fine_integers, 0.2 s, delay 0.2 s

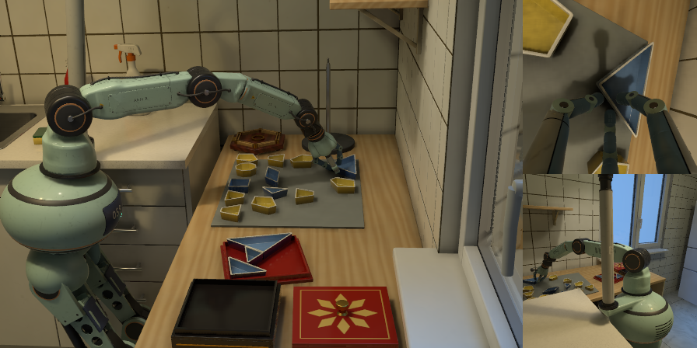R 701 403 36, 38 37 -85, 91 -32 27, 22, tips 0 -19 146, 17 9 147, -16 10 146. Base. Camera 698 -1670 876, -11 92 -38, 99 10 -4
70125,40329,3616,-23539,-17907,-8433,2194,0,-1888,14635,1665,946,14668,-1619,972,14616,0,0,0

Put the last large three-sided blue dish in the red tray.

70309,40433,2920,-23535,-17909,-8453,871,0,-1202,14638,870,532,14587,-1044,663,14628,2,-8,0
